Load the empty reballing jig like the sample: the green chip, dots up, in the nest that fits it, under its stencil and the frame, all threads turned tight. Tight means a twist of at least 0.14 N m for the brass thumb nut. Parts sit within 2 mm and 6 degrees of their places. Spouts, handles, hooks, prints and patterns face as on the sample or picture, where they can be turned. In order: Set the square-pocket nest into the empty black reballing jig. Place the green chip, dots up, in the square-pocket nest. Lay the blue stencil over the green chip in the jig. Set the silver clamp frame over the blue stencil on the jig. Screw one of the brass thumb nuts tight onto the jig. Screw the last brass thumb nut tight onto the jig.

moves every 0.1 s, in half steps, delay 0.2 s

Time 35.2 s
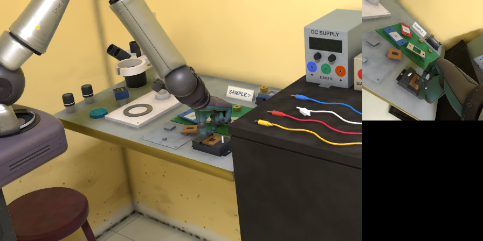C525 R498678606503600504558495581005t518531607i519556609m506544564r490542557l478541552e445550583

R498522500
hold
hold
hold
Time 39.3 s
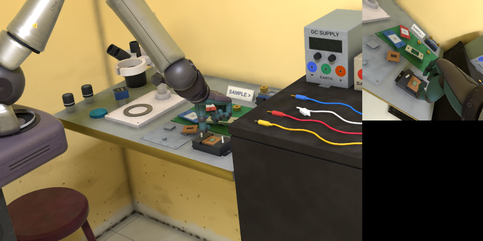C525 R499673606503600504558495581013t517527606i517565607m506543573r490540565l479539558e442546582

R488500534500506500500t500495501i499505500
R477500569500510502500t499491501i499511500m500500501r500500501l500500501
R470500598498514501500t498490501i498511500m500500502
R463500619498518501500t499493500i499508500
R459500628498518501500t500497500
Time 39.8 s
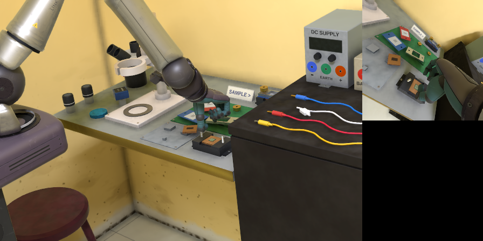C525 R497673613503600503561496579023t516520607i517573608m506543573r490540565l478539559e439545587

R458500632498520501500
R458502632500520502500
R459508628500520502500
R464514617500516500500
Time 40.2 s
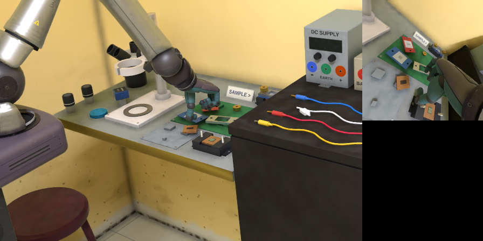C525 R491674634502600502569498572030t516516607i516578608m506543575r490540566l478539559e431546600

R473522588498512500500
R483528555e475534554
R491522527500504500500e490524533
R496514509e498516516
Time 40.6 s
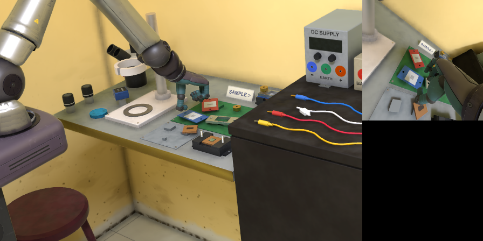C525 R485677654501600501576499565030t516516607i516578608m506543575r490540566l478539559e423551613

hold
R498502500
hold
hold
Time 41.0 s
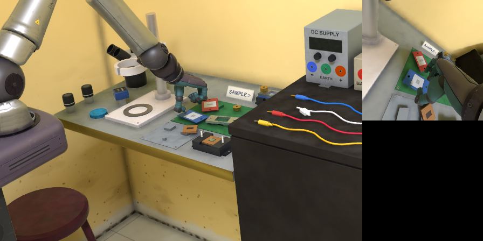C525 R484679655501600501576499565030t516516607i516578608m506543575r490540566l478539559e423553615

hold
R501510496
R501520496
R500528498
R500530500
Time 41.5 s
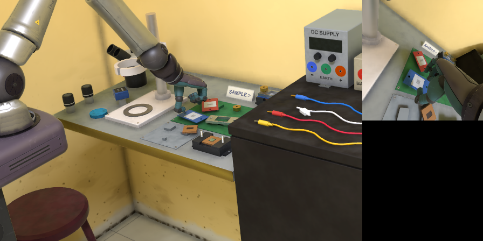C525 R484681655501600501576499565030t516516607i516578608m506543575r490540566l478539559e423554616

R500528500
R500524498
hold
hold
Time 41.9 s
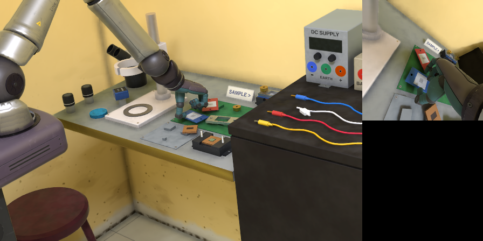C525 R484685655501600501576499565030t516516607i516578608m506543575r490540566l478539559e423558619

R499502498
Rt501503499i501495500
Rt501504499
Rt501505499
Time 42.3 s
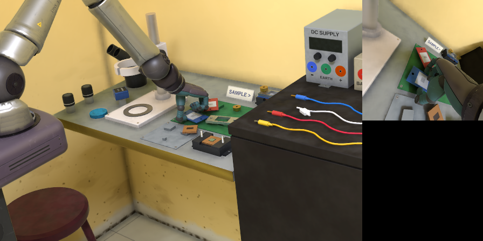C525 R484686655501600501576498565030t516516607i516578608m506543575r490540566l478539559e423559620

Rt500501500i500499500
Rt499503500i500497499m500500498r500500499l501500499
Rt500504499i501495498m500500497r500500497l501500497
Rm500500497
Rm500500497r500500497
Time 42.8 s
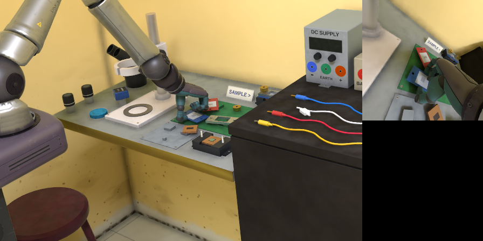C525 R484686655501600501576498565028t516518607i516577608m506543573r490540565l479539558e423559620

Ri500495499m500500497r500500497l500500498
Rm500500497l500500498
Rm500500497r500500497l500501498
hold
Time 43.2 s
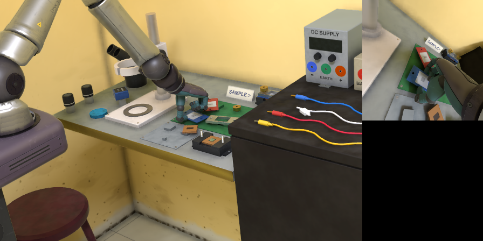C525 R484686655501600501576498565027t516518606i516578607m506543568r490540560l479539555e423559620

Rm500500497r500501498l500501498
R500496498
R500490498
R500478498m500501498r499501499l500501499
R500464498
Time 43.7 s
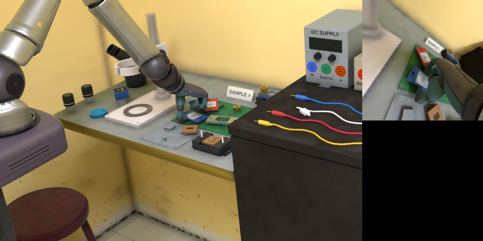C525 R484686655501600501576499565027t517518607i516578607m506543566r490541558l478540553e423559620

R504454484502498500500
R510450457502496500500
R520454427501494502500
R526468399503492503500
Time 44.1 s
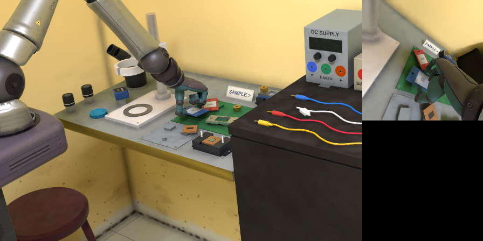C525 R485680653501600501576498565028t517518607i516578607m506545564r490541558l478541552e423553614

R530478384503490503500e562468406
R532486376503488503500
R532488374503488503500
R533490372503488503500
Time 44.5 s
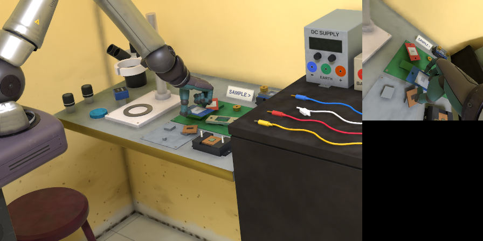C525 R490675636500600503572498569028t517518607i516578607m506544564r490541558l478541552e432547600

R530492376503490505500
R530492378503490505500
R524500399
R516514432501494502500
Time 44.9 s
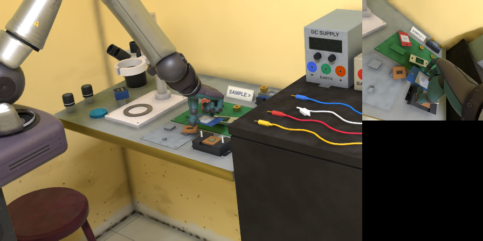C525 R496674613497600505567498574028t517518607i516578607m506544564r490541558l478541552e439545586

R506520465
R503516486
R499508494
hold
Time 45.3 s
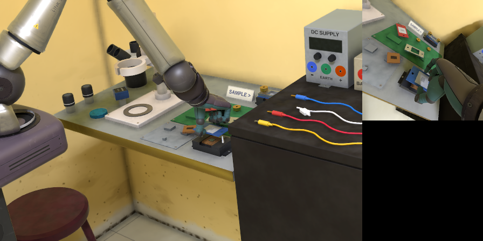C525 R497676606496600505566499575028t517518607i516578607m506544564r490541558l478541552e443547583

hold
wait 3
R499502498502498500500
R497506497504496501500
R497508497
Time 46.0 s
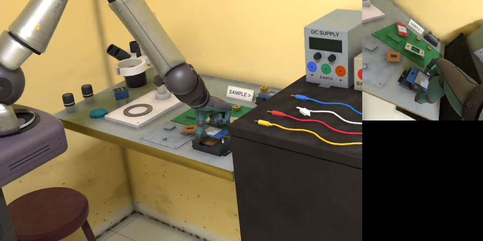C525 R497677606496600505566499576028t517518607i516578607m506544564r490541558l478541552e444548583

R496506499504498501500
R497502497
R499500498
R501500496
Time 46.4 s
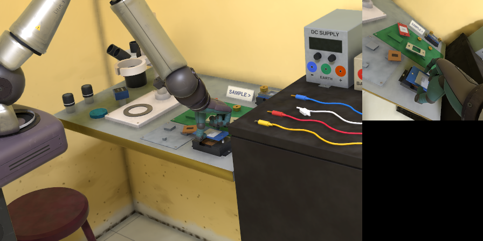C525 R497678606496600507564498576028t517518607i516578607m506544564r490541558l478541552e445549582

R502502499t499503499i501495499r500501499
hold
R500502502
hold
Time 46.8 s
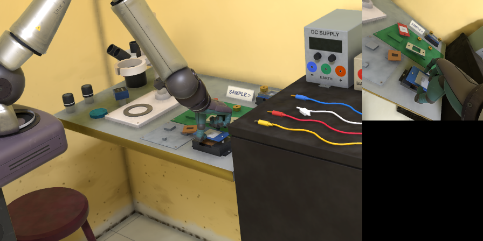C525 R497678606495600507564497576028t517518607i516578608m506544564r490542557l478541552e445549582

R496500501
R496500499
hold
hold
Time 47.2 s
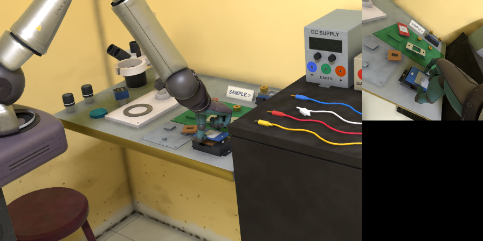C525 R497679606495600507564497576028t516519607i516578608m506544564r490542557l478541552e446549582

R500500498
R501500496
R502500499
R500500500
R498500501
R496500501
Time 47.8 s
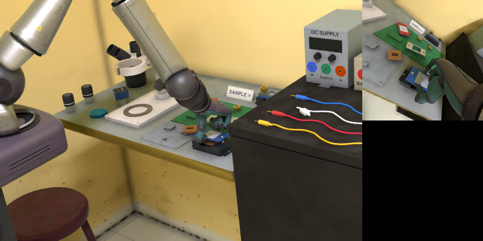C525 R497679606495600507564497576028t516518607i516578608m506544564r490542557l478541552e446550582

R496500499
R497500497
hold
R500498498
hold
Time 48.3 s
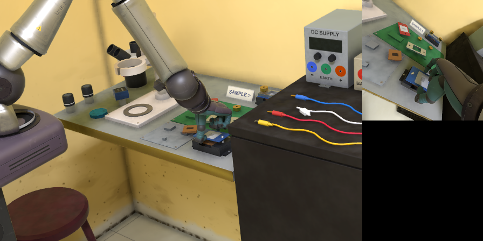C525 R497679606495600507564497576028t516518607i516578608m506544564r490542557l478541552e446550582

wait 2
R498502500
R498504500
R498510500
R498514500
R498514500
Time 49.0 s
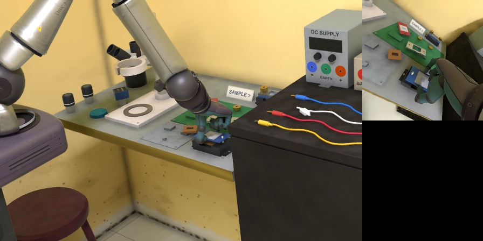C525 R497680606496600507564497577028t516518607i516578608m506544564r490542557l478541552e446550582

R498512500
hold
hold
hold
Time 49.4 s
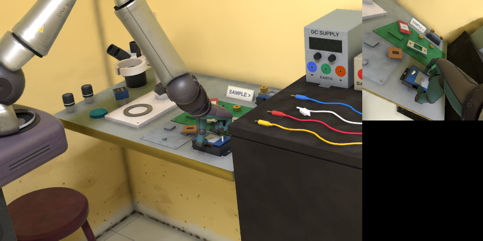C525 R497682606495600507564497577028t516518607i516578608m506544564r490542557l478541552e448552583

Ri500496499
Rt500501500i500499500
Rt500499500i500501500
Rt500498500i500502501
hold
Rt500498501i500501500m500499504r500498502l500500502
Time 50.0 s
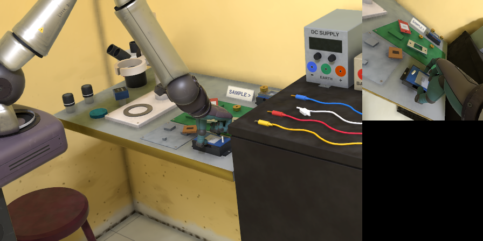C525 R497682606495600507564497576030t516517607i516579609m506544564r490542557l478541552e448552583

R499496498m500500506r500499504
R499488498i500499499m500500506l501497504
R500476500t500501499m500500507r500499507l501498506
R502456507t500504499i500497500m500499504r500499505l501499504
R505444522499496498500t499500500i500499500m500500503r500500504l500500503
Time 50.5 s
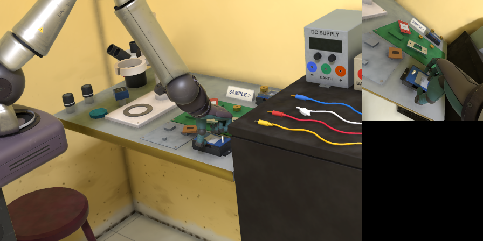C525 R497680606495600507564497576030t516517607i516579608m506544572r490540563l479539558e447551582

R513454557497488497500t500502500i500496499r500500501
R521474591495482495500t500499500i500499500m500500501r500500501
R529492618495476495500
R531500627496476493500
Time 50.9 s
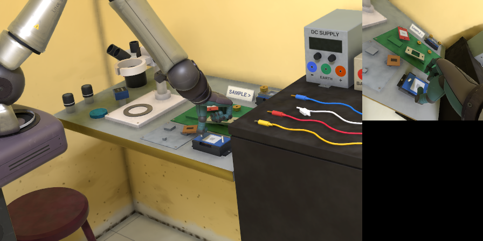C525 R499674613496600506560498580027t516518607i516575607m506544574r490540566l478539559e443547584

R530508622496476493500i500501500
R526516613496478493500
R519526583497484495500
R510530552
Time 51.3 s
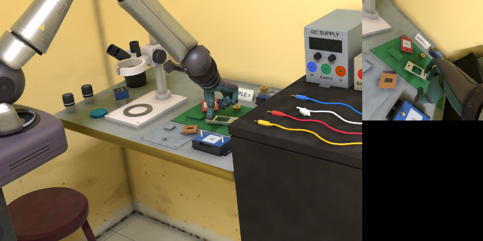C525 R505676636500600502547499588028t516517607i516577608m506543574r490540566l478539559e443553594

R505524524
hold
hold
hold
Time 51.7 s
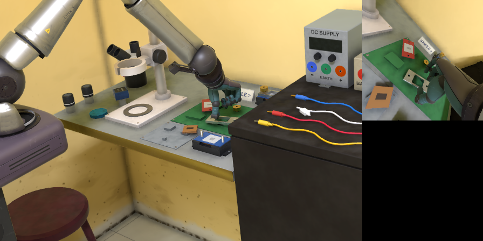C525 R506679641500600501545499589028t516517607i516577608m506543574r490540566l478539559e445558597

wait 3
R499506498
R500514500
R500520500
R500522500
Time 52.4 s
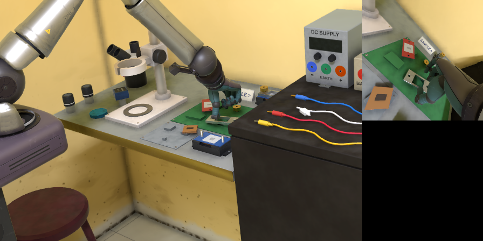C525 R506680640500600502545498589028t516517607i516577608m506543574r490540566l478539559e446559597

R499520498
R498518500
R498512500
hold
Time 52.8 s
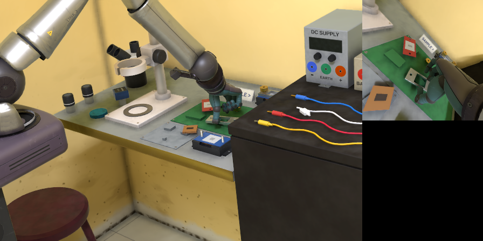C525 R506684640500600502545498589028t516517607i516577608m506543574r490540566l478539559e448561597

hold
Rt501505500i501495500
hold
Ri500495500
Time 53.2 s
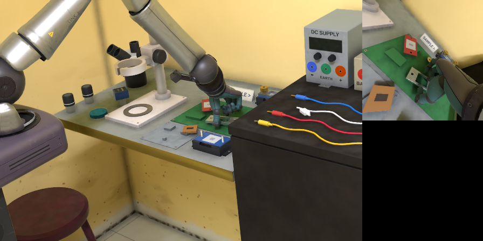C525 R506685641500600502545498589028t516517607i516577608m506543574r490540566l478539559e448562597

Rt500501500i500495500
Rt499497500i500495500
Ri500499500
Rt500501499i500499499m500500499r500500499
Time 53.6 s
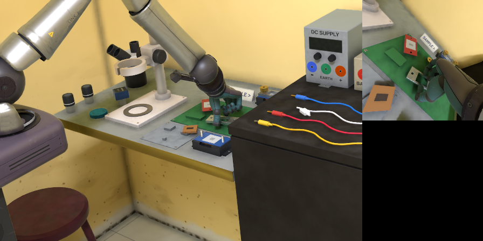C525 R506685641500600502545498589021t517522607i517571608m506543574r490540566l478539559e448562597

Rt500503499i500498499m500500497r500500497l501501498
Rt501505499i501496499
Rm500500497r500500497l501500497
Rt500505499i501494498m500500497r500500497l500500498
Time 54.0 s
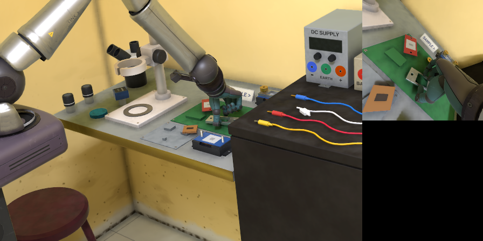C525 R506685641501600502545498589021t516521606i517569608m506544572r490540564l479540558e448562597

Ri501493498m500500497l500500498
Rt500505498m500500497r500500497l500500498
Rm500500497l501501498
Rm500500497r500501497l501501498
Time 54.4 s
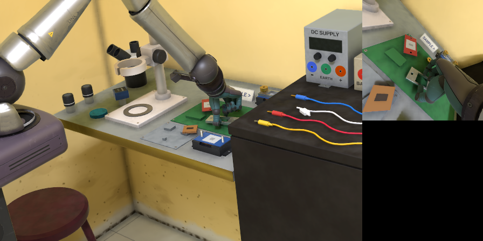C525 R506685641500600502545498589020t517522607i517570608m506544569r490540561l479540555e448562597

hold
Rm500500497r500501498l500500498
R499496498
R499488498
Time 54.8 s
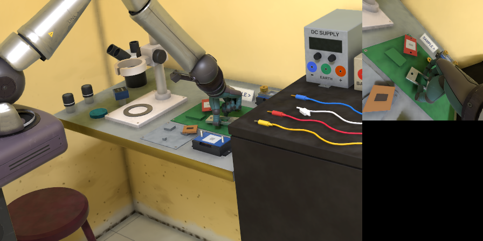C525 R506685641501600502545498589020t517522607i517570608m506544565r490541558l479541553e448562597

R499472498m500501499r500501499l500501499
R499454498
R493444478500504498500
R485446441500512500500t499505498m500501499r499501499
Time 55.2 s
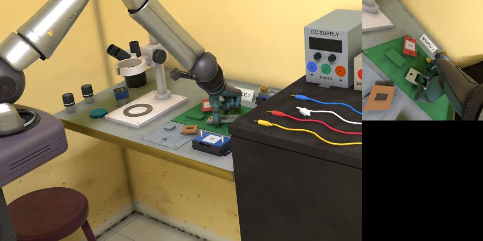C525 R506682640500600502545498589020t517522607i517570608m506544563r490542557l478541552e447559597

R476456404500520500500e473442457
R470468378500524500500
R466476368500528500500
R467482364500528500500
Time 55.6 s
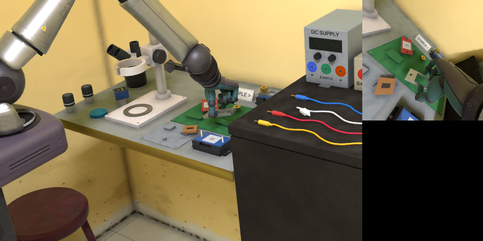C525 R502673625501600502555498584021t517522607i517570608m506545562r490542556l478542551e442550590

R470494386500524500500
R478510421500516500500
R488520456
R494518480
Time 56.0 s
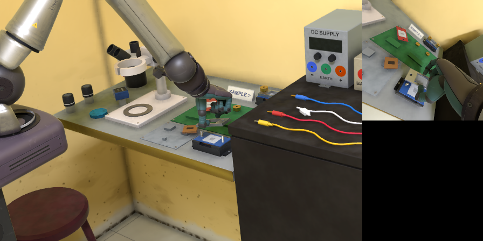C525 R498672609502600502565497576021t517522607i517570608m506545562r490542556l478542551e440544583

R498510491500502502500
hold
hold
R498498500
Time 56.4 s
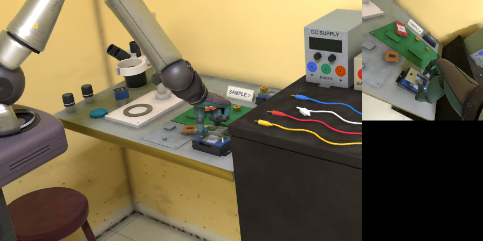C525 R498675606501600502566498575021t517522607i517570608m506545562r490542556l478542551e442546582

hold
hold
hold
R498500500505500503500
R498502500508500508500
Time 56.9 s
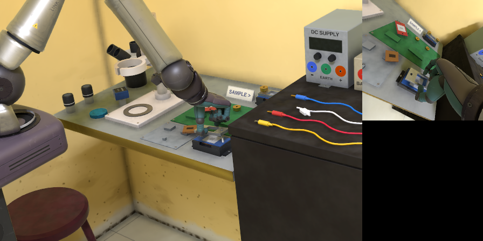C525 R498675606501600502566498575021t517522607i517570608m506545562r490542556l478542551e441546582

R500504498513500513500
R501506496513500515500
R499504498510500511500
R496502499
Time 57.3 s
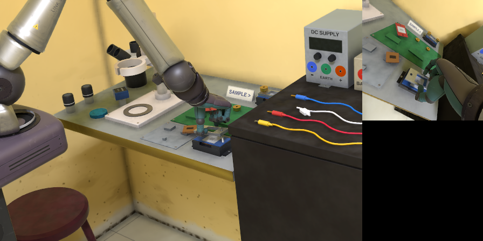C525 R498676606495600507566498575021t517522607i517570608m506545562r490542556l478542551e444547580

R496500499
R497502497
R501502496
hold
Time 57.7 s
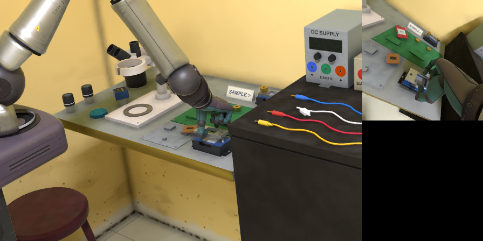C525 R497676606492599510566498575021t517522607i517570608m506545562r490542556l478542551e445548579

R502500500
R500500502
R498500501
R496500501
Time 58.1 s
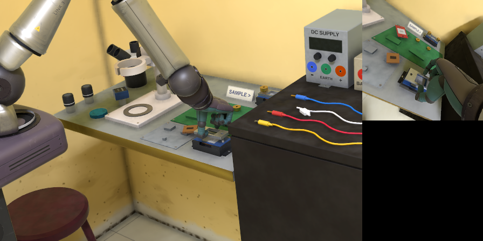C525 R498677606492599510566498575021t517522607i517570608m506545562r490542556l478542551e445548579

R496500499
hold
R499500498
hold
